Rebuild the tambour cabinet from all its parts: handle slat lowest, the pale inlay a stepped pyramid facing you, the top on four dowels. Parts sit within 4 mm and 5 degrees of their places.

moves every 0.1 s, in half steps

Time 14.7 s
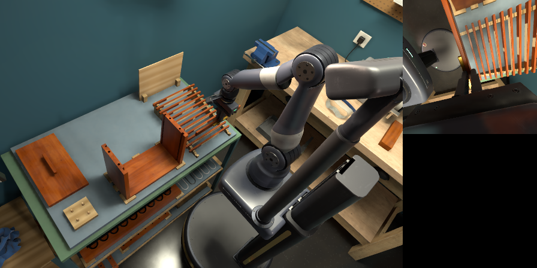C552 R563723442500600500433500575008e602606399

R462408476
R448422465
R436436453
R429456443
R421472438
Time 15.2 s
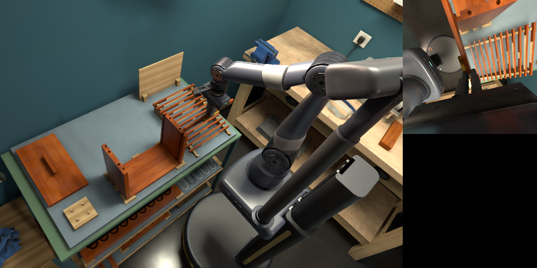C552 R548705430501600500433500575008e608604390

R418488435
R417498433
R418504435
R424506439
R438506450
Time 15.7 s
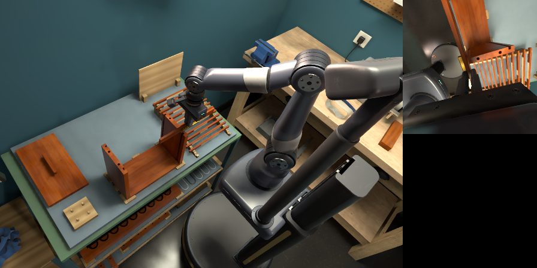C552 R526705413501600500433500574008e597606391

R459504466
R479502484
hold
R501500502500500500500
R503500501
R499500498
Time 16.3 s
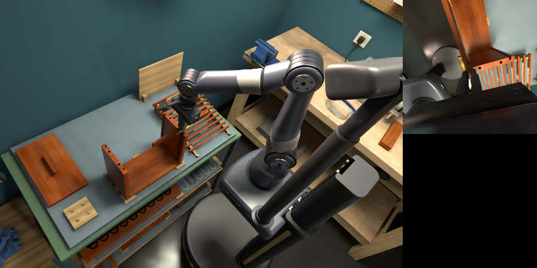C552 R522705410501600500433500574008e593607391

R487500486
R471502472
R452504456501500497500
R440506444
R437508442
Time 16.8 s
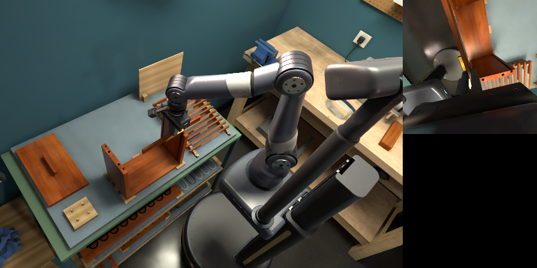C552 R512706401502600501433501575008e585609390

R442510448500500500500
R456512459
R468512471500500500500
R480514481
R487516486
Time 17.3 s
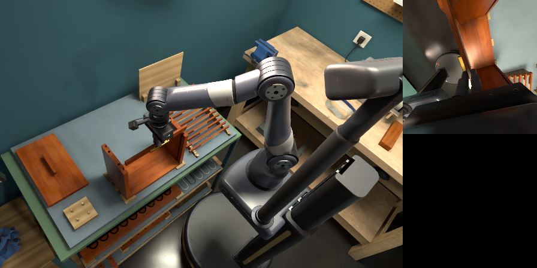C552 R500710391503600501433501575008e573614387

R494510492
hold
hold
hold
hold
R501506502
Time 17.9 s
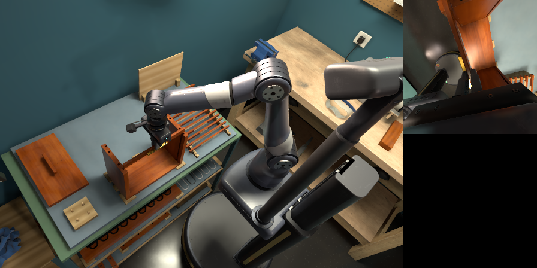C552 R499712390503600501433501575008e572614387

R501512502
R500514500
R502514499
R502520499501500502500
R503526501499500503500
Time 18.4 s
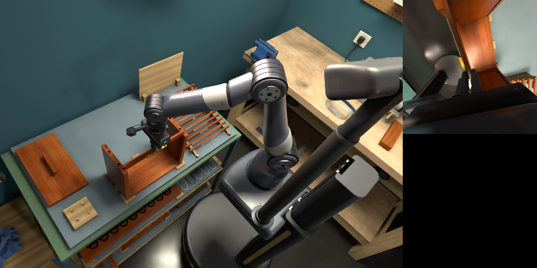C552 R499717390502600501433500575008e570615387

R503542501
R503558501
R503578501
R503590501499500503500
R504596503
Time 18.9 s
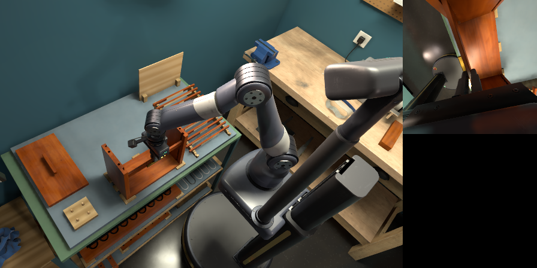C552 R499737390501600501433500575008e562620387

R504598503
R503600501
R502596499
R503588501
R503578501
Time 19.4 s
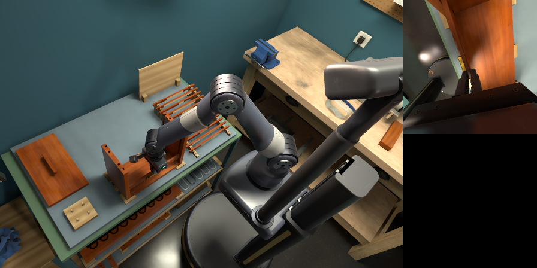C552 R499763390501600501433500575008e547633388

R503556501
R503532501
R503512501
hold
hold
R502500499498500501510
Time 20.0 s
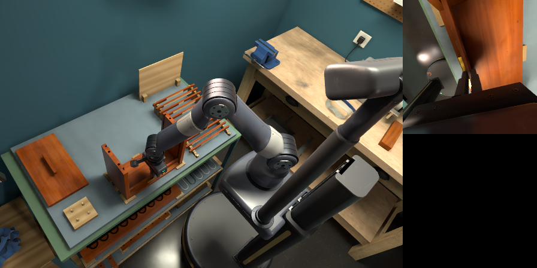C552 R499769390501600501433500575008e542639388

hold
R502500499500500500500
R503500501
R503486501
R503462501
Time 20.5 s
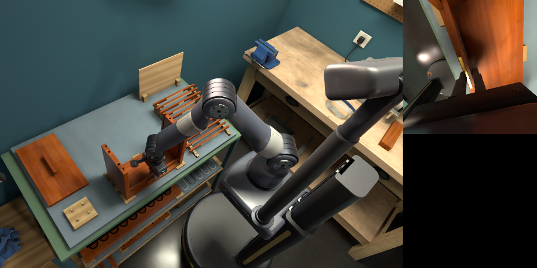C552 R499769390501600500433500575018e543638388

R502434499
R502410499
R503396501
R504392503
R503392507
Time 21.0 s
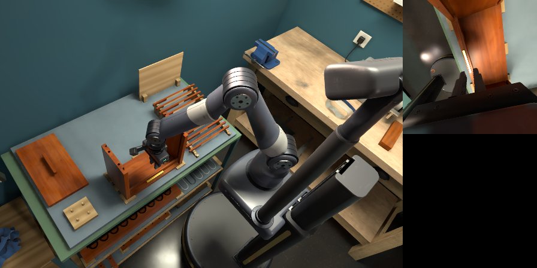C552 R499745390500600500433500575018e556625388

R506396513
R511398523
R515402537
R521416554
R527432571
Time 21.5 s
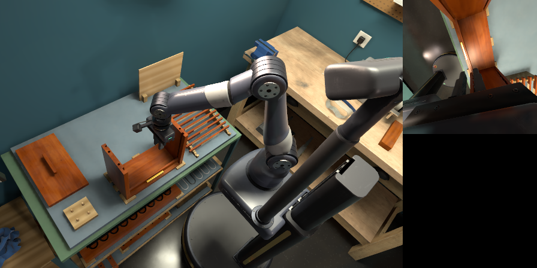C552 R502719398500600500433500575018e572614390

R532452585
R536474594
R539488599
R539494601
R541500600
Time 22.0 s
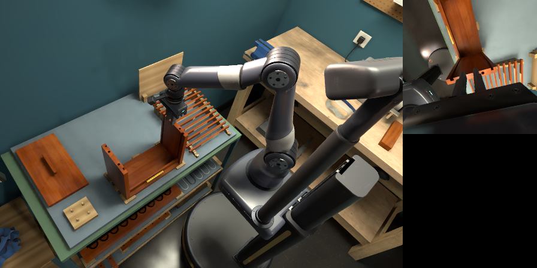C552 R512712423500600499433501575018e580611398

R540500598
R540502598
R539504599
R539510601
R540518598
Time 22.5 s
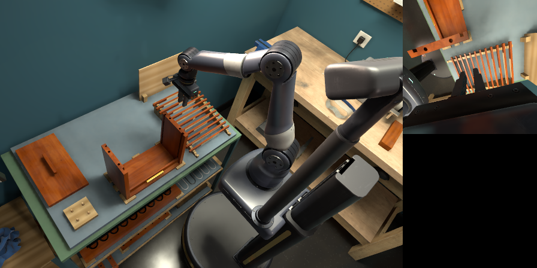C552 R522713450500600499433501575018e582613408

R540534592
R536548585
R534562575
R531576565
R525586552
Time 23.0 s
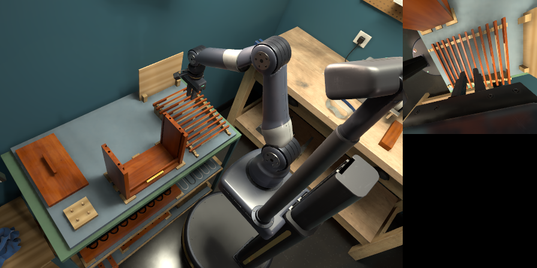C552 R532727472501600499433501575018e579620423

R520594537
R517598525
R514598515
R511588508
R506564504
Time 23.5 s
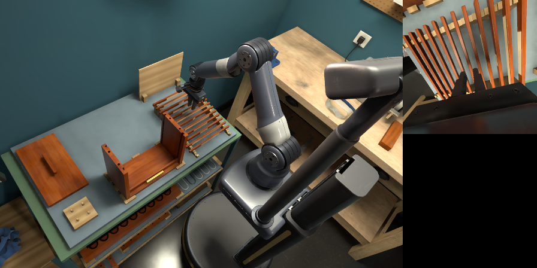C552 R536753478501600499433501575018e571632436

R505538502
hold
hold
hold
hold
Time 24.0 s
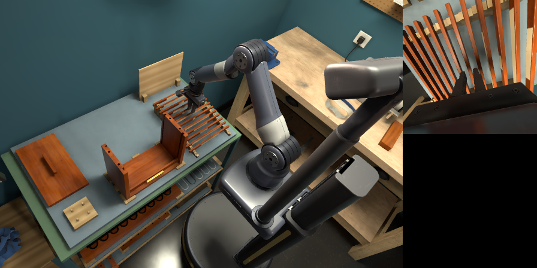C552 R536758479501600500433501575018e570634438

R502514499
R501530497
R501536497
R502530499
R502516499
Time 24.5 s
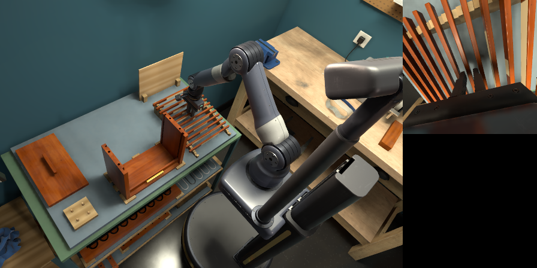C552 R536766479501600500433501575018e568639440

R502504499
hold
R502498499500500500482
hold
hold
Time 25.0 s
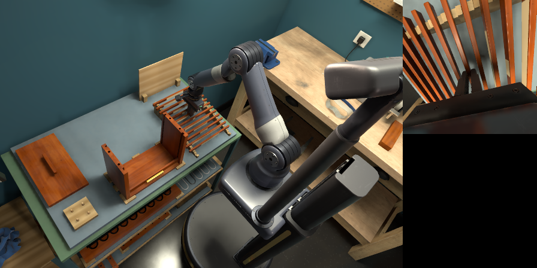C552 R536766479501600500433501575008e567639441

hold
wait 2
R502476499
R503454496
R506438490
R512430483
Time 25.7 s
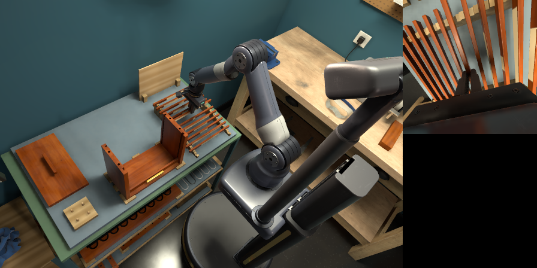C552 R537758478501600500433501575008e570634437

R516414477
R519402471
R520400468
R519400465
R513402458
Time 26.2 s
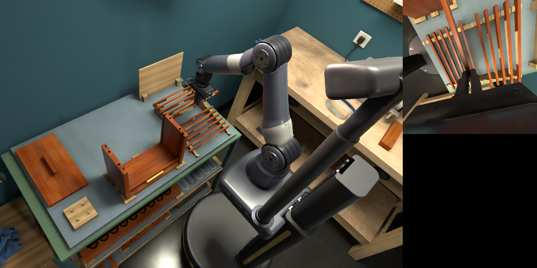C552 R541732470500600500433500575008e582618422

R506406448
R497416437
R485426427
R471444416
R461462410
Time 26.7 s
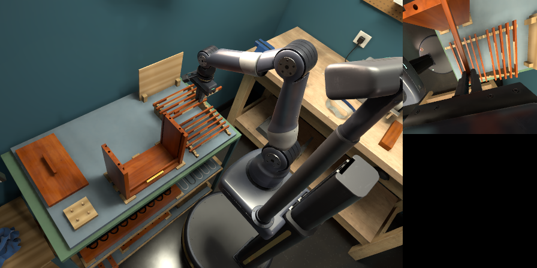C552 R538711452501600500433500575008e592609405

R452478408500500500500
R447492408
R445500409499500498500
R443504408
R443506410500500500500
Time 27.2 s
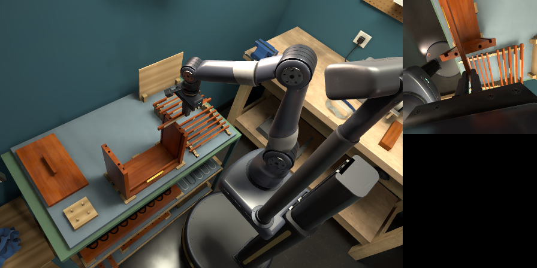C552 R524709427502600501434501575008e589608397

R443506410
R443506408
R443506408500500500500
R447508412
R450508418
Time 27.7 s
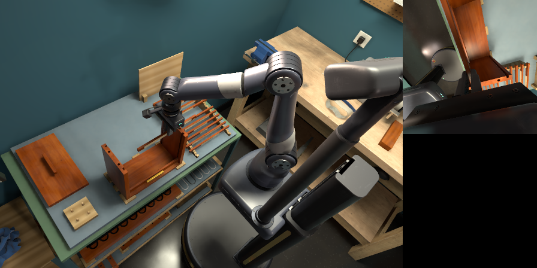C552 R508711403503600502434500575008e579611391

R458510431
R470512450500500500500
R480516467
R488518479
R495512489
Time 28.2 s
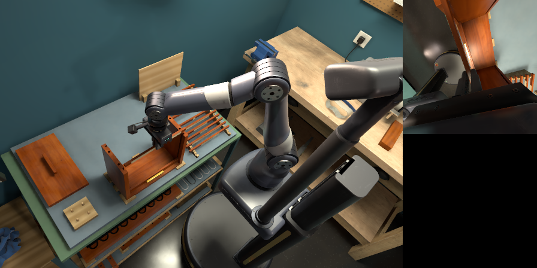C552 R500715391503600503434500575008e571615387

hold
hold
hold
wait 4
R503506501
R501512502
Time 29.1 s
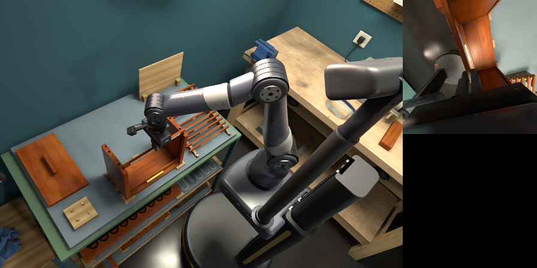C552 R499716390503600502434500575008e571615387

R500514500
R499516498
R502520499498500501500
R503526501497500504500
R503538501
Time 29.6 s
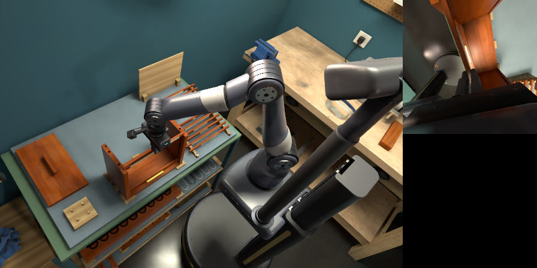C552 R499721390502600501434500575008e568616387

R503550501
R503568501498500501500
R503582501
R503588501
R503588501
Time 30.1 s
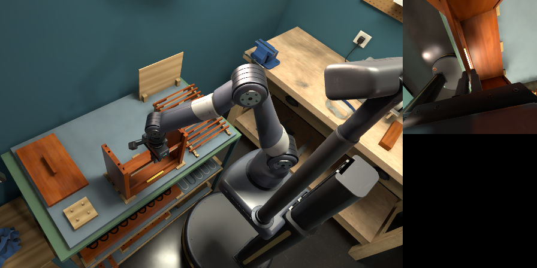C552 R499740390502600500434501575008e558623388

R503590501
R503588501
R503578501
R503564501499500503500
R503544501
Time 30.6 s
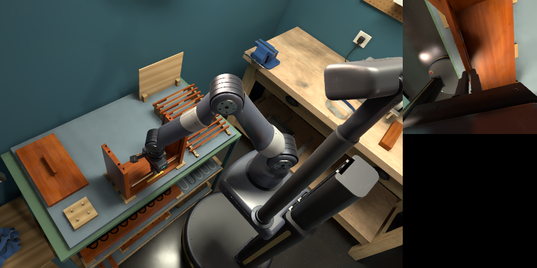C552 R499763390501600500434501575008e546635388

R503526501
R503512501
hold
hold
R502500499500500500510
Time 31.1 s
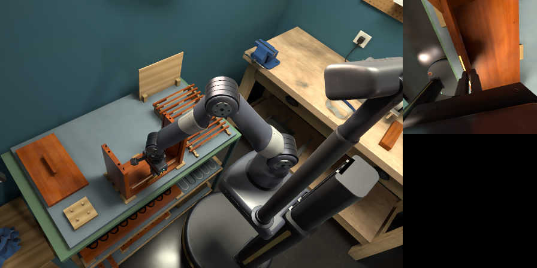C552 R499766390501600500434500575008e544637388

hold
hold
hold
R503484501
R503458501
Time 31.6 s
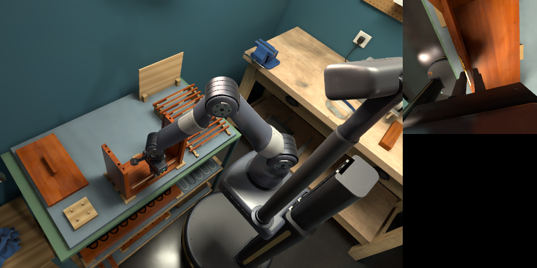C552 R499766390501600500434500575018e544636388

R503430501
R502406499
R503394501
R504392505
R509390509
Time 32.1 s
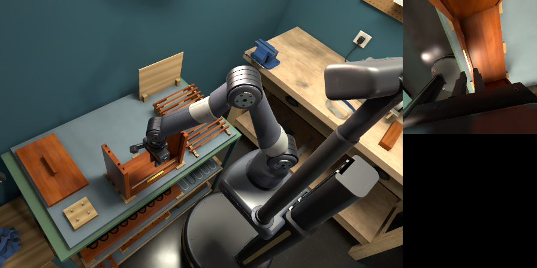C552 R499741390500600500434500575018e558623388

R516392515
R526398527
R538408542
R551426555
R563446567
